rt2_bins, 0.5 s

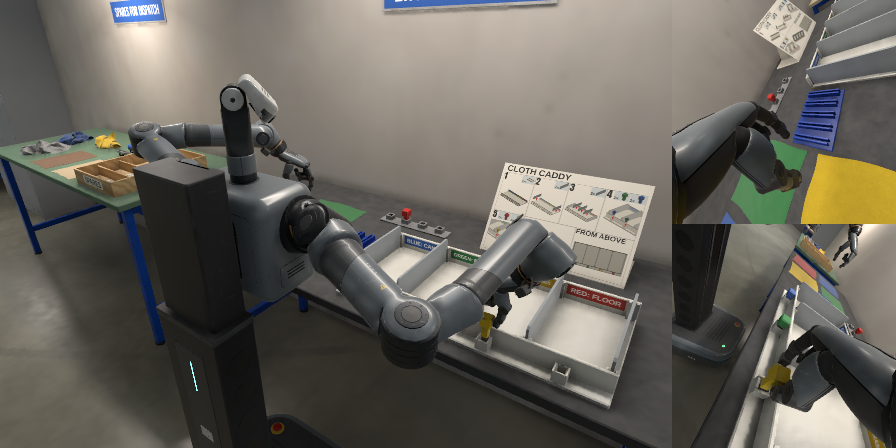R 282 -506 97, -1 0 -100, 20 98 0, 12, tips 17 26 123, 25 63 125, 6 45 64, -14 43 57. L 480 240 204, 1 0 -100, -71 71 0, 31, tips 17 -14 123, 26 -79 125, 6 -44 75, -13 -40 67. Base. Camera -557 -752 728, 70 57 -43, 61 -79 -4

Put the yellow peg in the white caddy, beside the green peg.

0 130 130 123 130 126 122 255 128 128 128 128 128 128 128 128 128 128 128 128 128 128 128 128 128 128 173 128 128 128 128 128 128 128 128 128 128 128 128 128 128 128
